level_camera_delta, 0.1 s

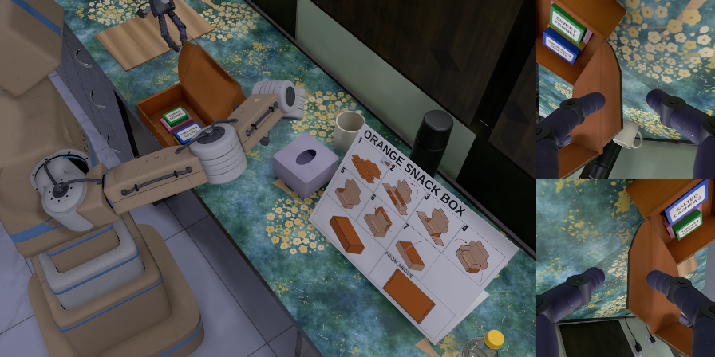R -51 1059 994, -42 74 53, -89 -45 -8, 36, tips 0 -26 146, 0 26 146. L -256 1056 1271, 39 74 -54, 32 44 84, 35, tips 0 26 146, 0 -25 146. Base. Camera 2006, 0 80 60, 100 0 0

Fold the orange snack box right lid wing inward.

R491500513501499500491t500506500i500496500 L510501487499501499494t500496501i500503501 B500500500
